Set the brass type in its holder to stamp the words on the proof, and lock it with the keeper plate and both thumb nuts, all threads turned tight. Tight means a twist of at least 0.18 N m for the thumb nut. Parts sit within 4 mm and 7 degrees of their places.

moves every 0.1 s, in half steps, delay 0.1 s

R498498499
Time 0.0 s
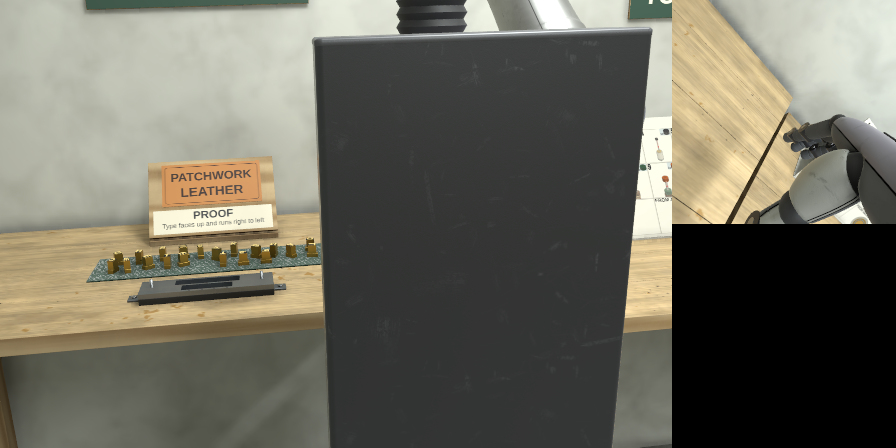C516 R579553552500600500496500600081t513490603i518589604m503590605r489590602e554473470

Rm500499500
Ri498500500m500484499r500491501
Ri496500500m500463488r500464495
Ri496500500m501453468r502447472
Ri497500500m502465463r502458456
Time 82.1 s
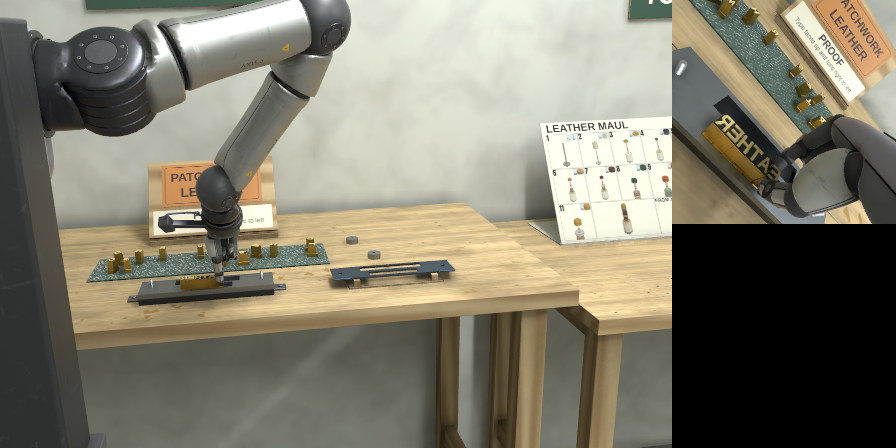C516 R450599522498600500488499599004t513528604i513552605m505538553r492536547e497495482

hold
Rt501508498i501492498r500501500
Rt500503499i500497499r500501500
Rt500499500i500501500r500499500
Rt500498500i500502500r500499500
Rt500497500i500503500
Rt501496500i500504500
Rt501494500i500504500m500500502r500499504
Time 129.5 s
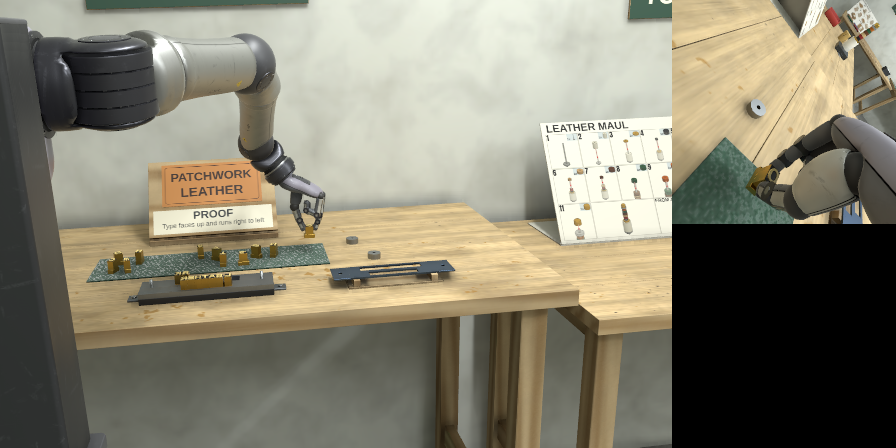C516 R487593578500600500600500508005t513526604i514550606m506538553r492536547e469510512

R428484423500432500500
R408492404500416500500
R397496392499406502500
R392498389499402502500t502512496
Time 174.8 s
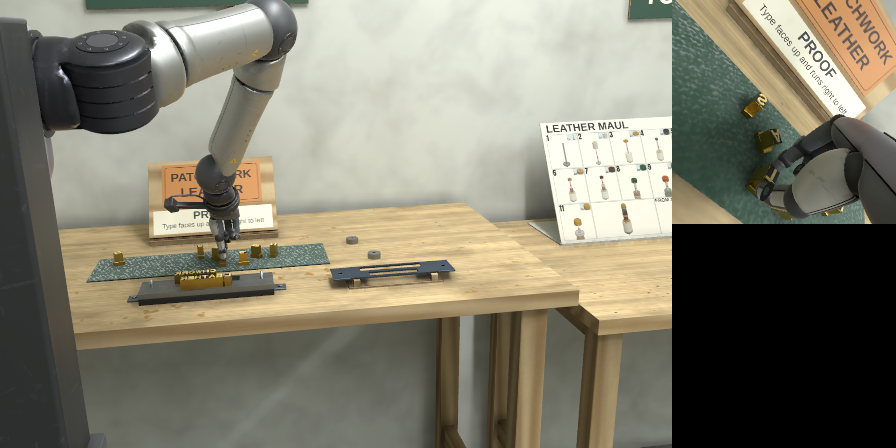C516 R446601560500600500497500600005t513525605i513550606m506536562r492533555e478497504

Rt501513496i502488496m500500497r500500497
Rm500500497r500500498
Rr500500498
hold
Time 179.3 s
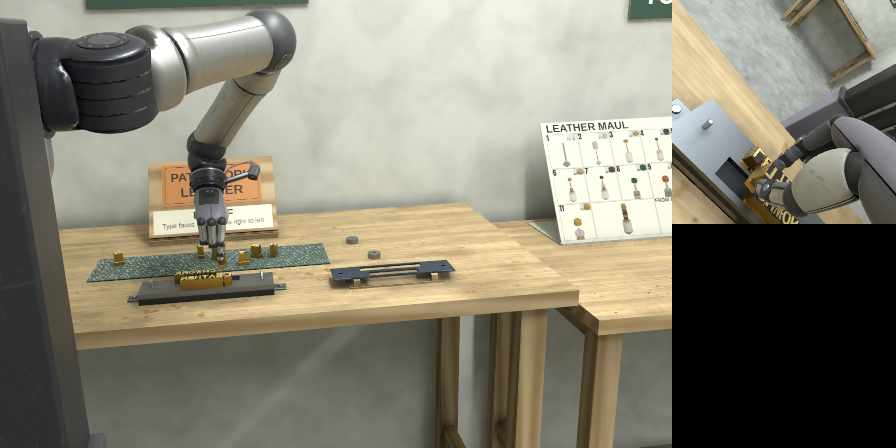C516 R450591528500600499514499401005t515527605i513550606m506538553r491536547e477502506

R493516502488484498500
R497522503488494498500
R497522503488498498500
R499520502
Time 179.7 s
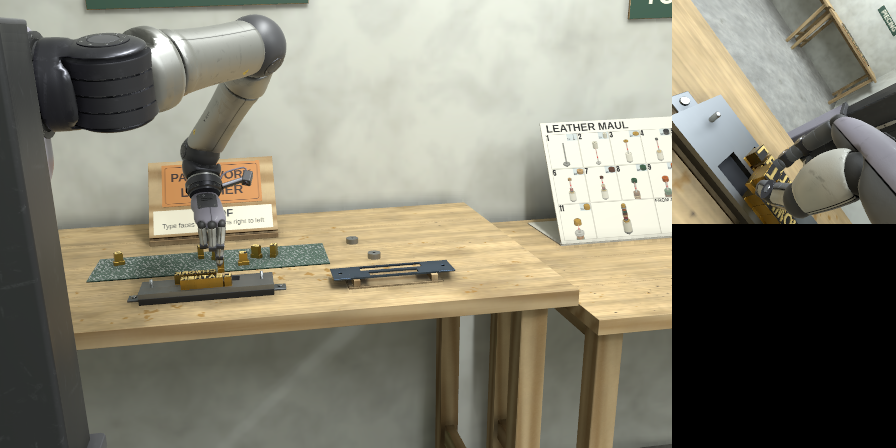C516 R449594529501600493524493403004t514527605i513550606m506538553r491536547e473504509

R497514500
R498510499
R498506499
R499504502
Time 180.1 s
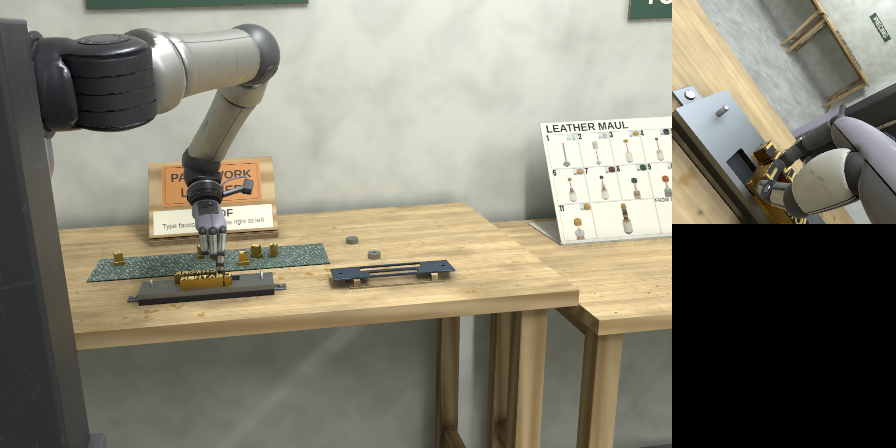C516 R449597529501599490524490403004t514527605i513550606m506538553r491536547e471507510

R497502503
R497502500506500499500
R498504496512500502500
R498506493517500501500
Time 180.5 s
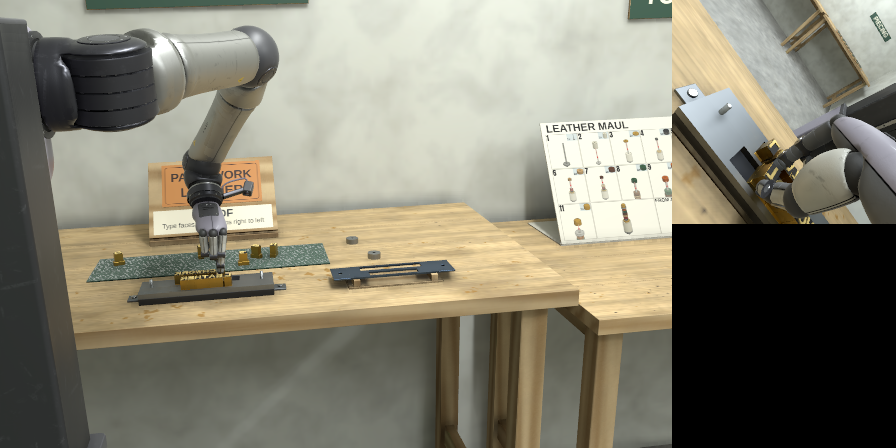C516 R449597529501600491524491403004t514527604i513551606m506538553r491536547e471507510

R496506492519500502500
R494504492
R492502494
hold
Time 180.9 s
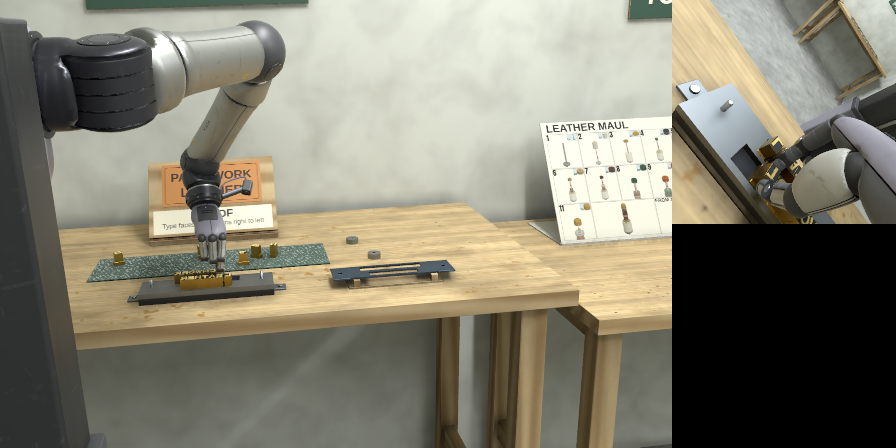C516 R449599528500600499524499403004t514527604i513551606m506538553r491536547e473505509

hold
R497500497t499511496i503487495
hold
hold
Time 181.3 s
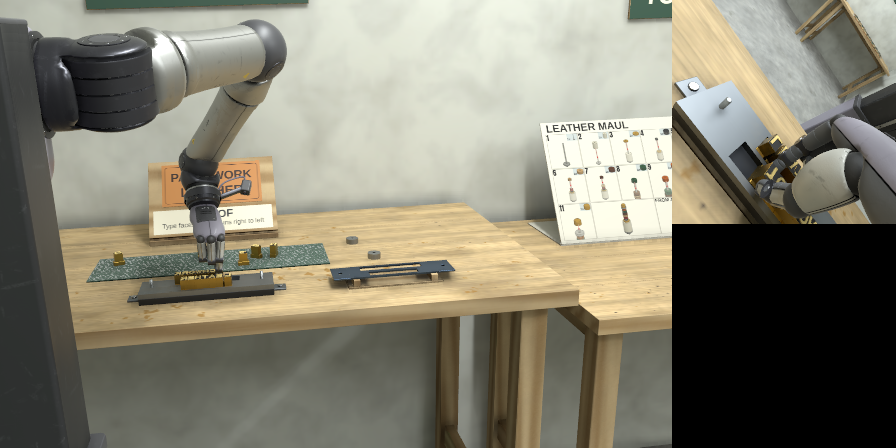C516 R448599528500600500524500403004t514527604i514550606m506538553r491536547e473505509

R498500499
hold
Rt500494500i499500500
Ri499500500
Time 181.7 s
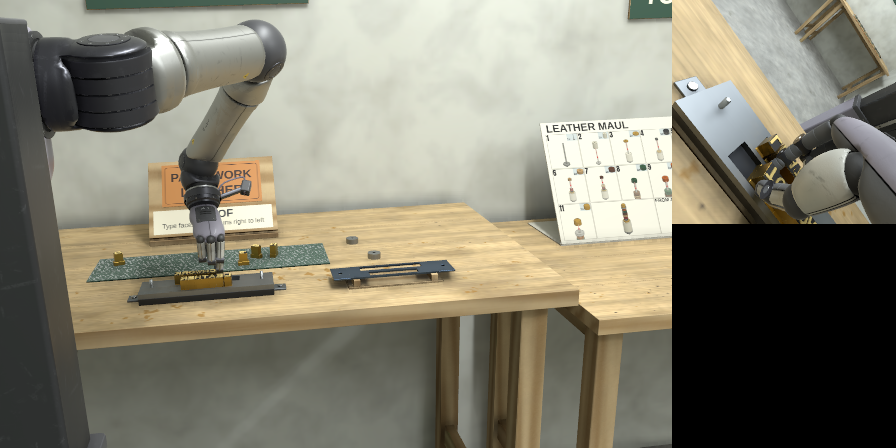C516 R448599528500600500524500403005t514526604i515550605m506538553r491536547e473505509

Rt500493500i501500500
Rt500493500i501500500
Rt499496500
Rt499500500
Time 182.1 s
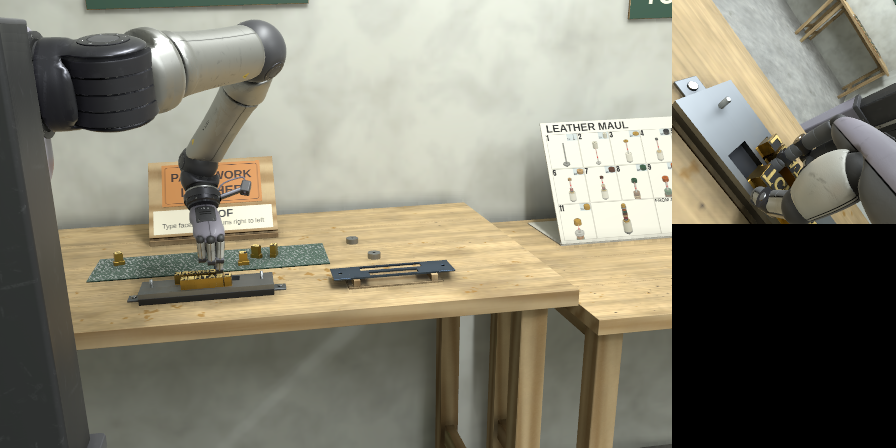C516 R448599528500600500524500403012t514519604i515550605m506538553r491536547e473505509

hold
hold
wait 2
R498496499
R500492497
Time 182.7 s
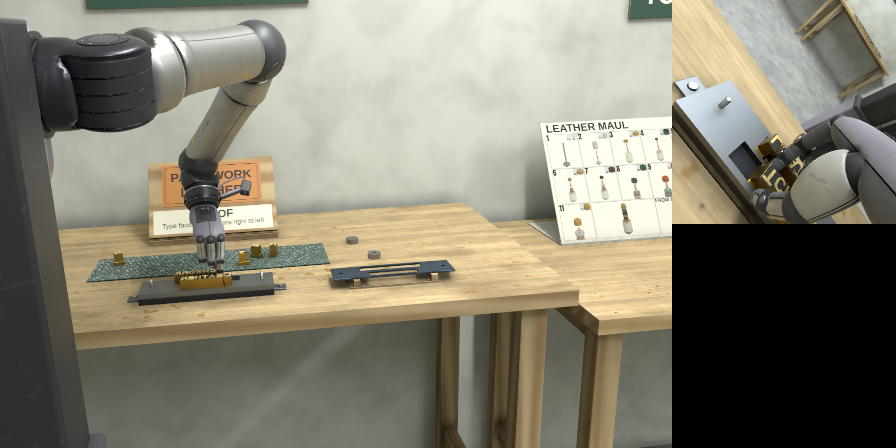C516 R448599528500600500524500403012t513518604i515550605m506538553r491536547e473505509

R500484497
R500476497
R498474499
R496476502500498500500
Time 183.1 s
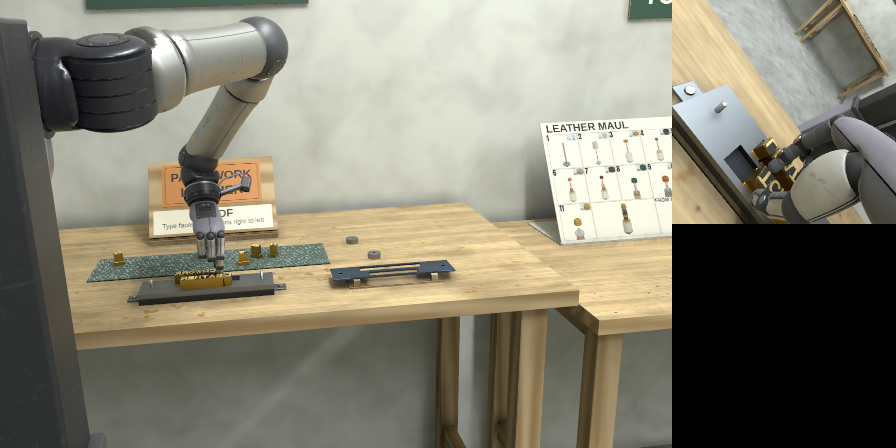C516 R449596528500600500524500403013t513518604i515550605m506538553r491536547e474504508

R493478518500488500500
R490480538500476500500
R486484571500460500500
R481490596500446500500
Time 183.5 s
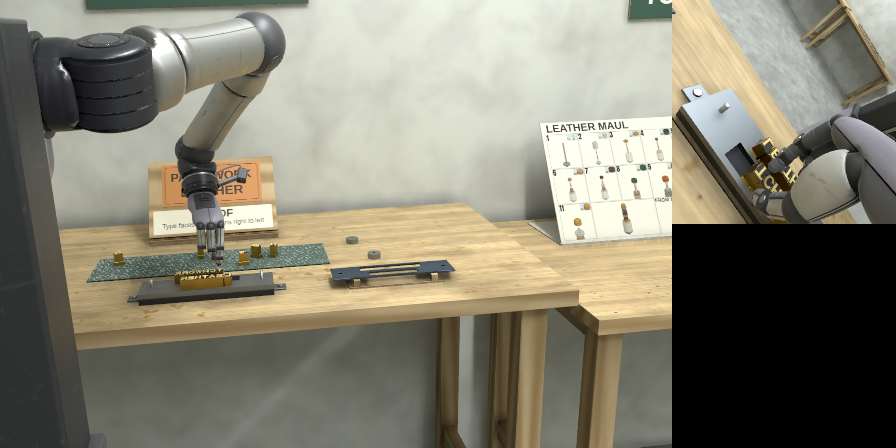C516 R448593532500600500531500405012t513519604i515550605m506538553r491536547e473502509

R477496613500438500500
R475498619500432500500
R474498621500432500500
R473498618500432500500
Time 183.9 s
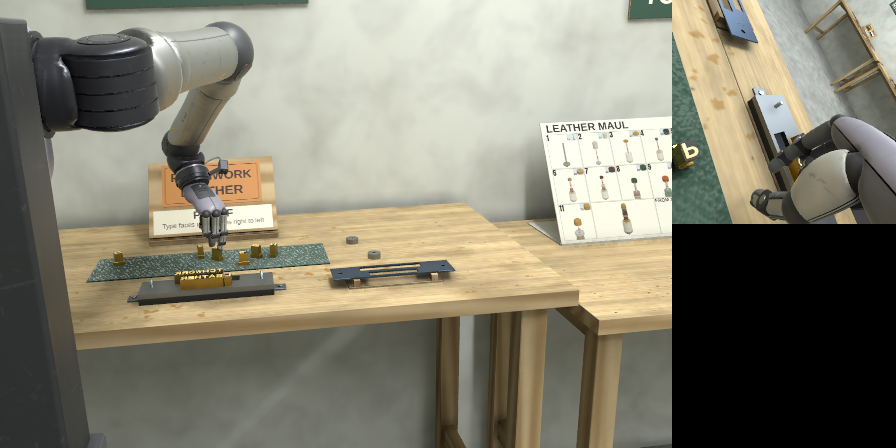C516 R445593550500600499561500421012t513519604i515550605m506538553r491536547e461505515

R477500600502442501500
R482500579503454500500
R489500548503470500500
hold
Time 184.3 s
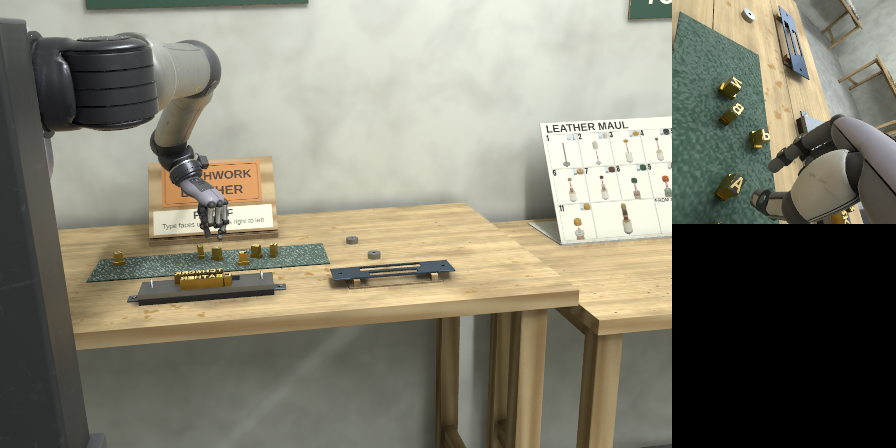C516 R441593565499600499582500443012t513519604i515550605m506538553r491536547e447512518

R498498509
R499498502
hold
hold
R498506499500498500500t499501500i497509500m499499509r501497509
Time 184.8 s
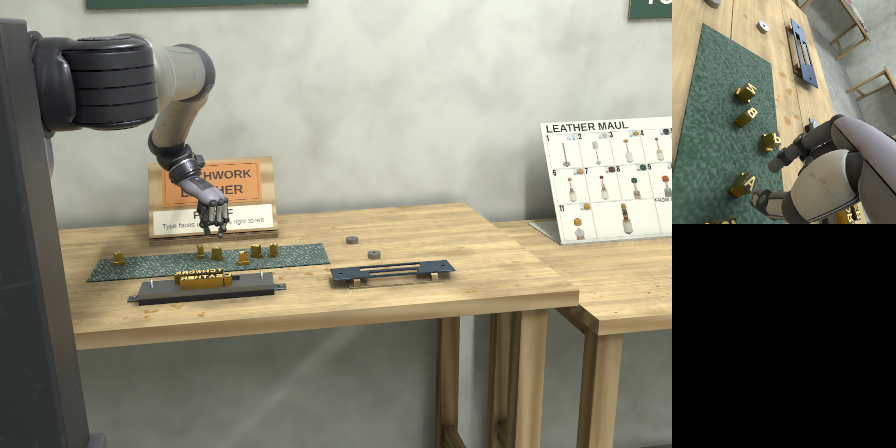C516 R441593568500600500585500447012t513519604i515550605m506538553r491536547e444513519

R498512499
R498522499
R498528499500498500500m500500502
R498532499i500501500m500500501
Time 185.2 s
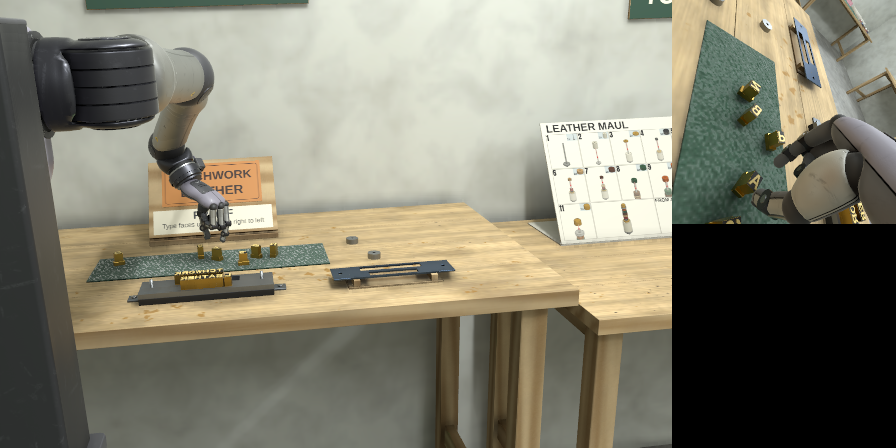C516 R441595568499600500585500448015t512519604i512558606m505536562r492533555e444514519

R498528499
R497524497
R498518499
hold
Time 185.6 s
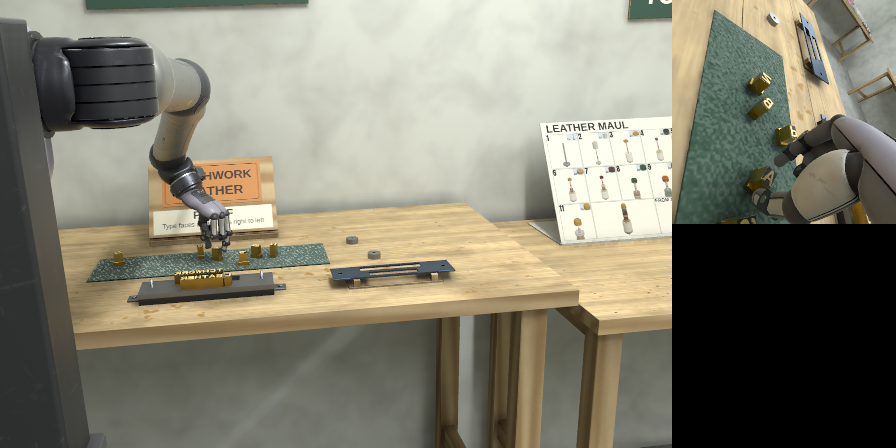C516 R441600568499600499586500448016t512519604i513559606m505536562r492533556e442518518

hold
hold
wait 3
R498496496
hold
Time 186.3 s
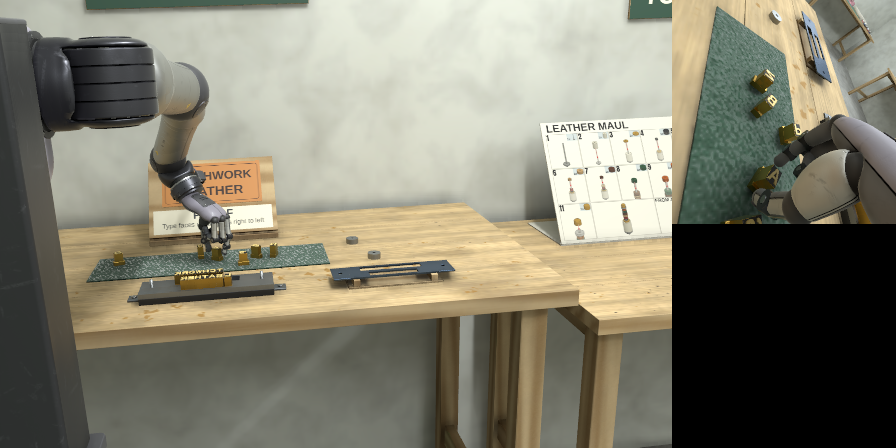C516 R441601568499600499586500448016t512519604i513559606m505536562r492533556e441520518

hold
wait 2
Rt500505500i500494500
hold
Rt500505500i500494500
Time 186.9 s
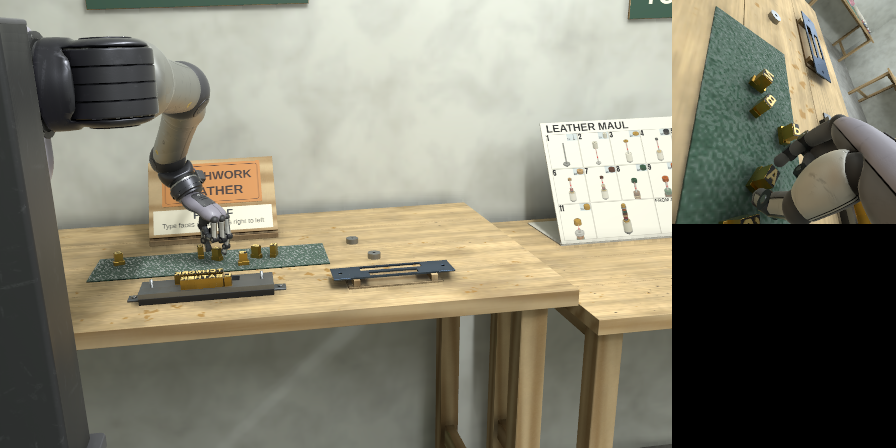C516 R441601568499600500586500448012t512522604i513556606m505536562r492533556e442519518

Rt500504500i501493500
Rt500504500i501494500
Rt500502500i500496500
Rt500504499i500495498r500500499
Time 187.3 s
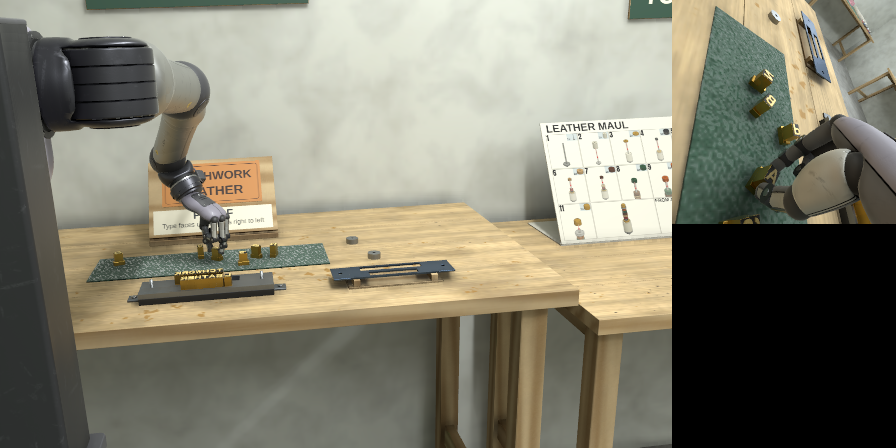C516 R441601568499600500586500448006t513525605i513551606m505536562r492533556e442519518

Rt501508497i502491496m500500498r500500498
Rt501512496i502488495m500500497r500500497
hold
Rm500500497r500500498
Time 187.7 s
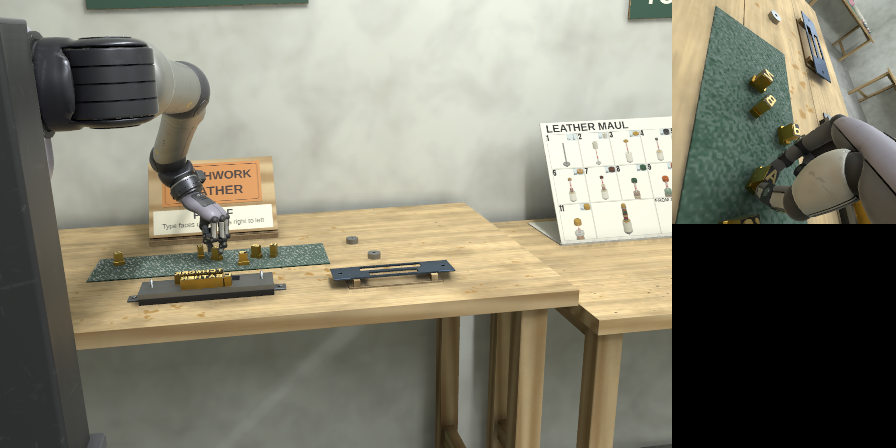C516 R441601568499600499586500448005t513525604i514549605m505537561r492533554e442519518

Rr500500498
Rm500500497r500500498
hold
Rm500500497r500500498
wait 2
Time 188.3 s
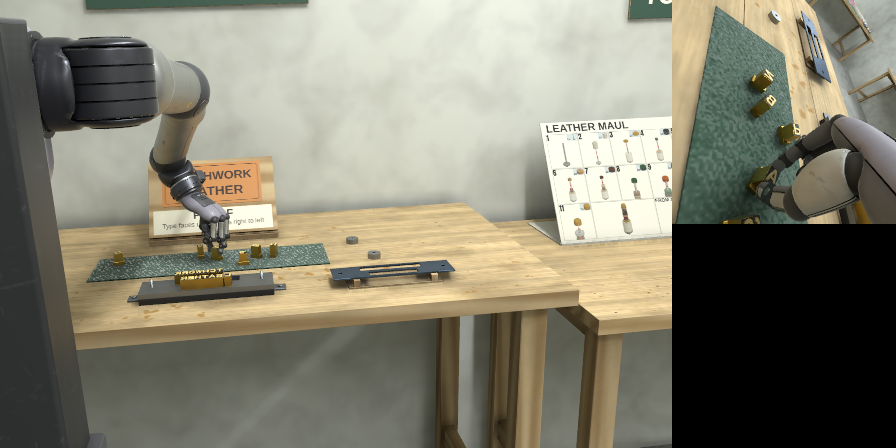C516 R441601568499600499586500448005t513526604i513549605m505537556r492533550e442520518

Rm500500498r500501498
R500488497
R500472497
R500456497m500501499r500501499
R498448499
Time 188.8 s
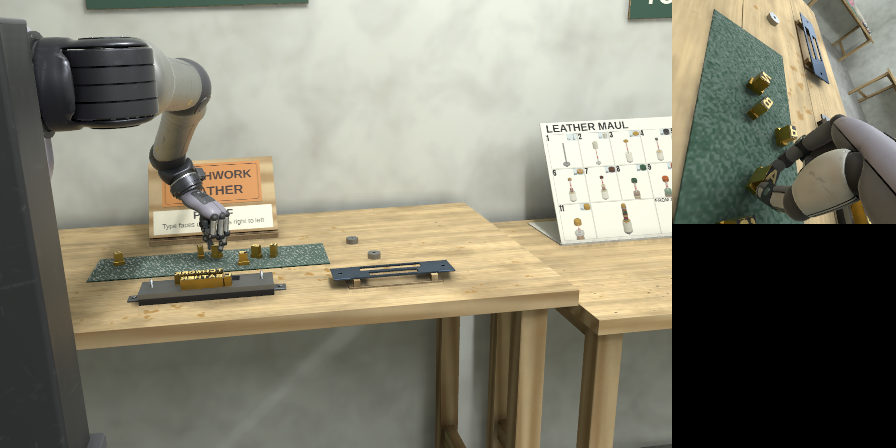C516 R441599568499600500586500448005t513526604i513549605m505537553r492534548e442518518

R498450493501492498500
R503458484500478500500
R507472469500454500500
R513484456500430500500
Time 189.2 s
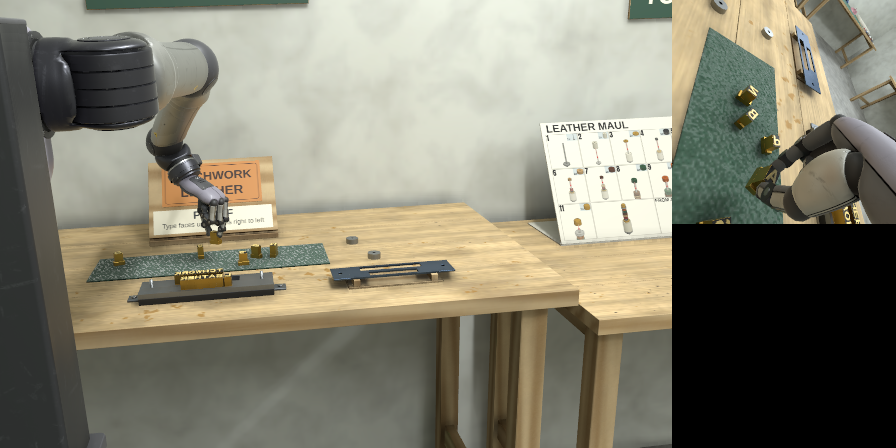C516 R441592567500600500589500454005t513526604i513549605m505538553r492535547e446511518

R516492443500412500500
R517496439500404500500
R515496435497400500500
R515498435497400500500
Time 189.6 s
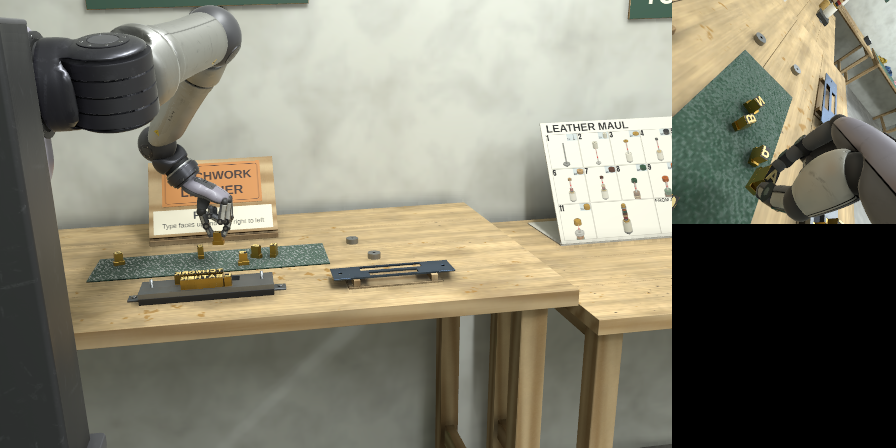C516 R444590559500600500600500499005t513526604i513549605m505538553r492535547e456499515

R515498435497400500500
R515500435497400500500
R515498435499400502500
R516498436500400500500
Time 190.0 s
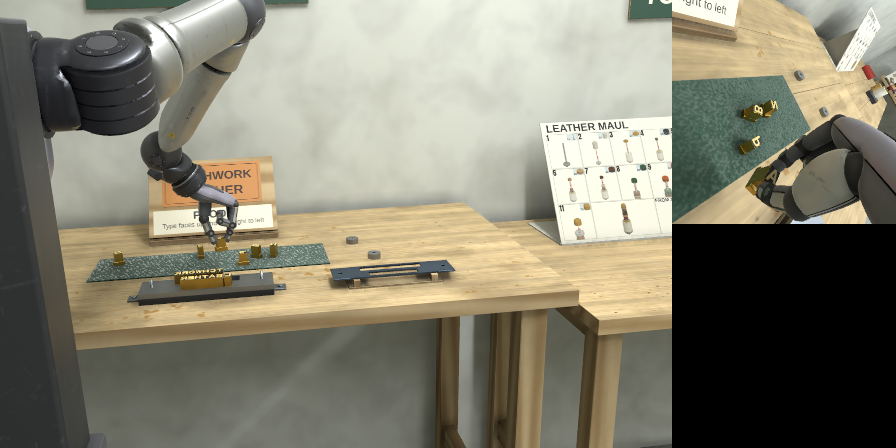C516 R448590549500600499585500553005t513526604i513549605m505538553r492535547e467491509

R516498436500398500500e580478437
R513500436500398500500e584484429
R513498436500398500500e579488422
R513498436500400500500e573488417
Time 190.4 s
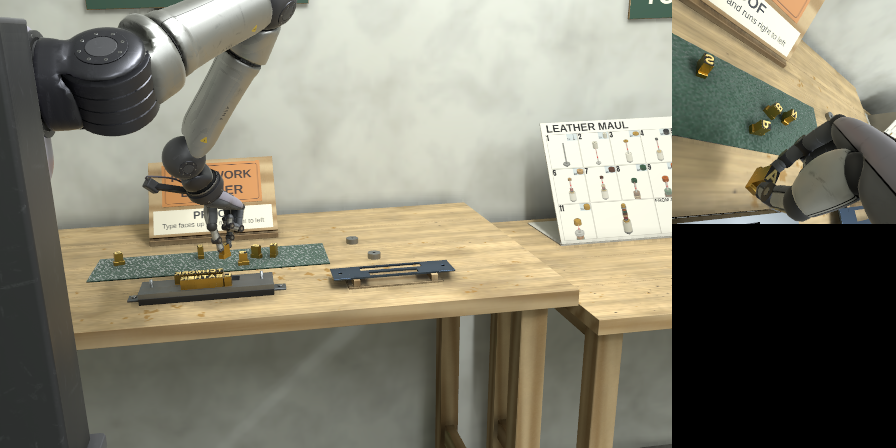C516 R451590539501600499544500590005t513526604i513549605m505538553r492535547e479486500

R511500442500408500500e565490421
R509502451500422500500e550494432
R506504464498444499500e532498454
Re520498472
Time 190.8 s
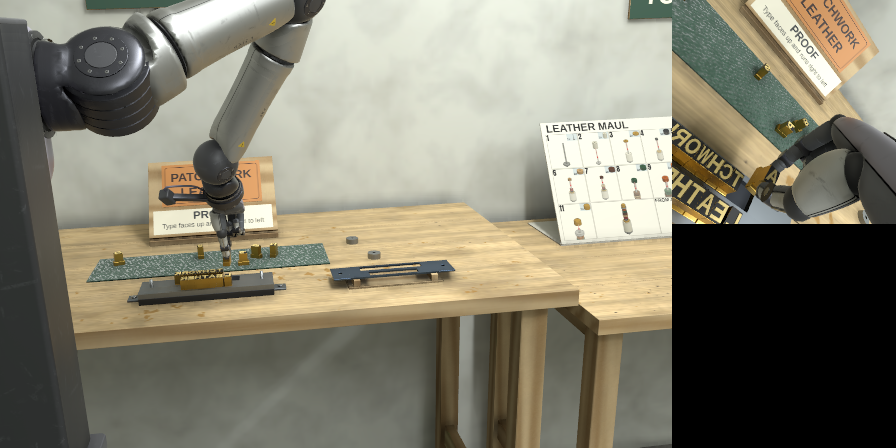C516 R453591530501600500496500600005t513526604i513549605m505538553r492535547e490485487

Rt502512497i502490497r499501500
R498498499500496500500
hold
hold
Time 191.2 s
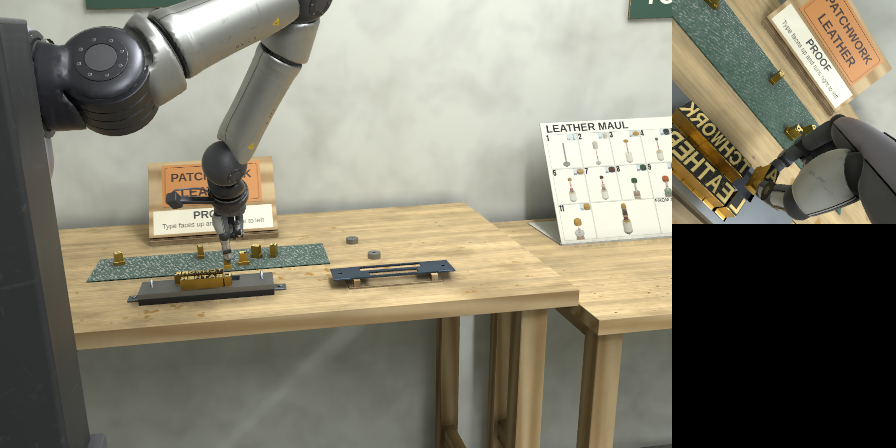C516 R453591528501600499486501599005t513526604i514550606m505538553r491536547e492485484

R499508504494504501500
R498516509487506500500
R497524510486506499500
R495524509486504499500
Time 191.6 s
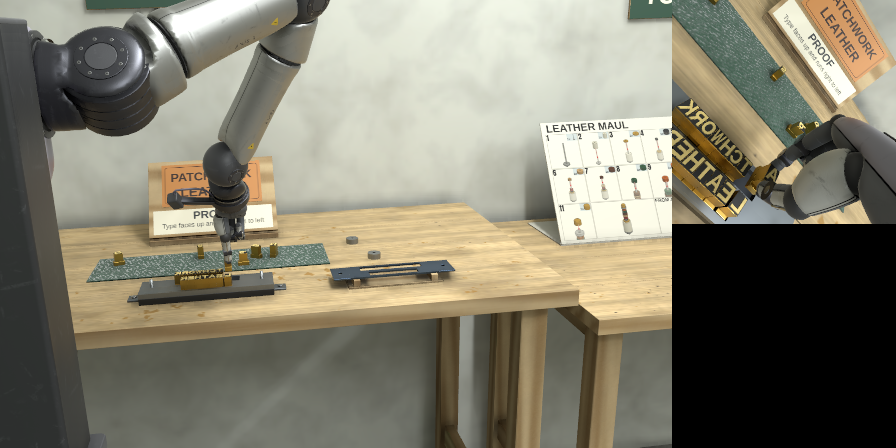C516 R454592529501600496488504599005t513527604i514550606m505538553r491536547e491485485

R496520505
R497516500
R498510499
R498508499
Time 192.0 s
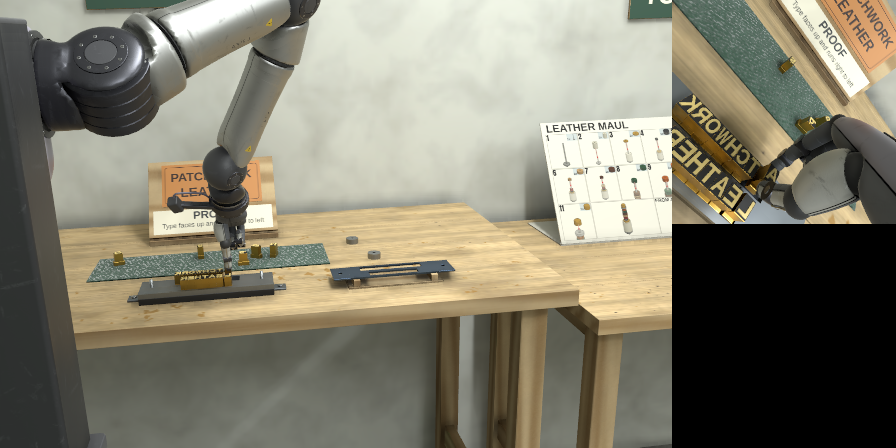C516 R453596530501600491489510599005t513527604i514550606m505538553r491536547e488485490

R499504502
R497504503
R499504502506498499500
R498504496512498502500
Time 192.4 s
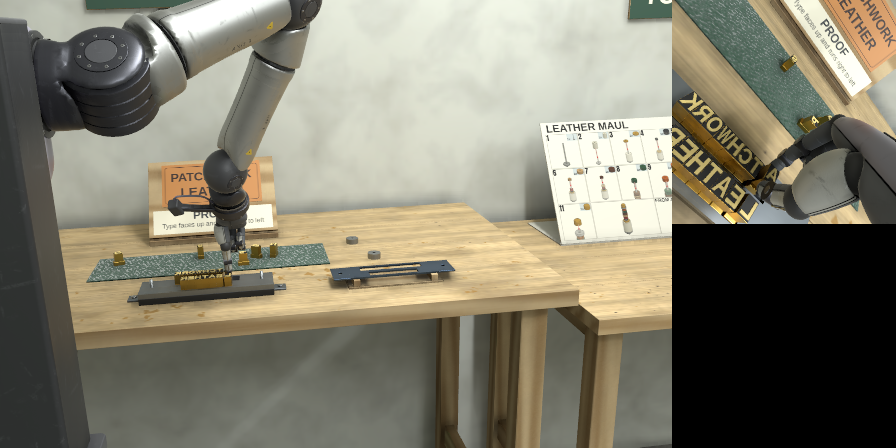C516 R453597530501600491489509599005t513527604i514550606m505538553r491536547e488487491

R498504493516500503500
R496504492519500502500
R494504492
R492504494
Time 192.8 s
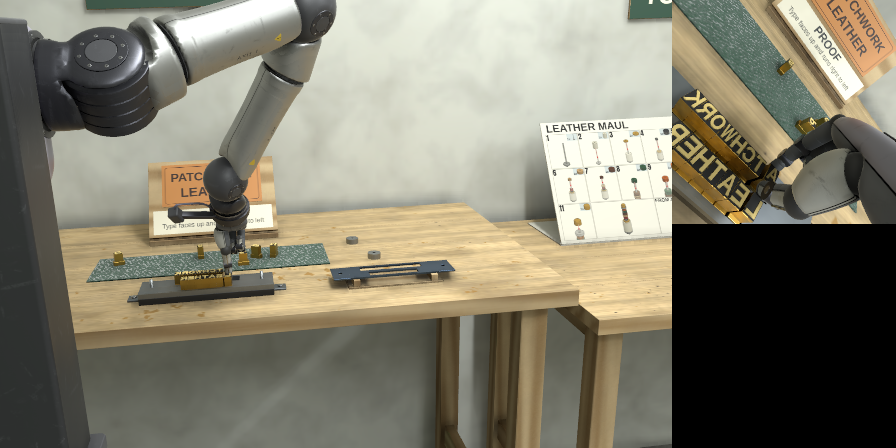C516 R453598529500600499489501599005t513527604i514550606m505538553r491536547e492491488

hold
Rt502510497i501488496
R497500497
hold
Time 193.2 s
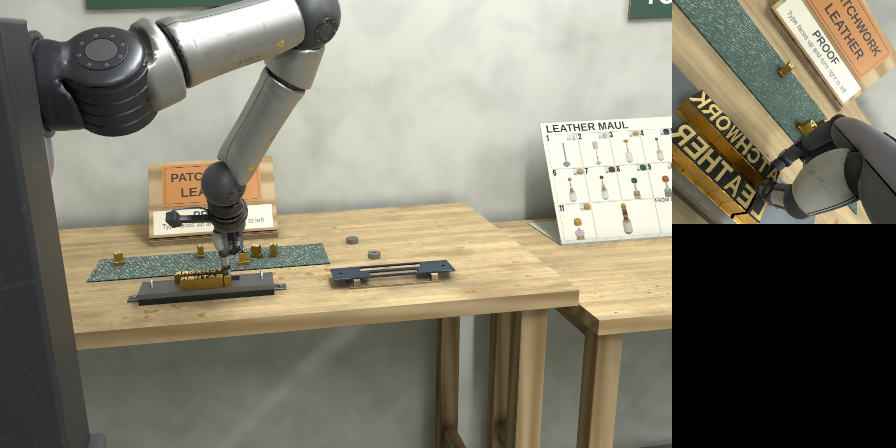C516 R452598529500600501489499599004t513527604i513551606m505538553r491536547e494493486

hold
Rt500499500i500502500
Rt500499500
Rt501500500i500502500
